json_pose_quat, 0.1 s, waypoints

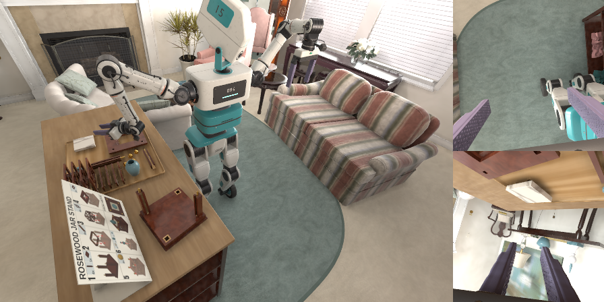R -177 -625 997, -72 -62 -29, 67 -73 -10, 40. L 298 324 1267, 0 0 -100, 0 -100 0, 128. Base. Camera 952 -605 1716, -59 45 -67, 56 83 6
{"right": {"position": [-0.177, -0.625, 0.997], "rotation": [0.178, 0.738, 0.319, -0.567], "gripper": 0.040}, "left": {"position": [0.298, 0.324, 1.267], "rotation": [0.000, 1.000, 0.000, 0.000], "gripper": 0.128}, "base": [0.000, 0.000, 0.000]}

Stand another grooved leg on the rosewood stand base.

{"right": {"position": [-0.151, -0.653, 0.939], "rotation": [0.265, 0.697, 0.482, -0.460]}}
